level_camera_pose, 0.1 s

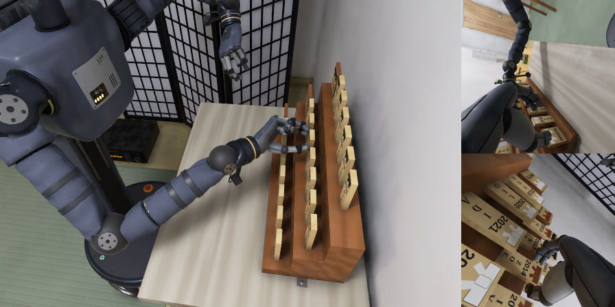R 161 601 560, 99 2 -14, 14 -1 99, 42, tips 15 19 124, 24 75 125, 7 76 125, -10 42 57, -22 41 51. L 5 588 848, 48 84 -24, 45 0 89, 44, tips 15 -17 124, 24 -76 125, 7 -76 125, -9 -40 66, -21 -39 59. Base. Camera 1585, -4 76 65, 100 5 0
R540650390599502486514499599042t500500500i500500500m500500500r500500500l500500500 L501647462548584476545500589044t500500500i500500500m500500500r500500500l500500500 B500500500

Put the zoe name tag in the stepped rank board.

R534647388599507486515499599044t500498500r500498506l501499504 Lr500500499
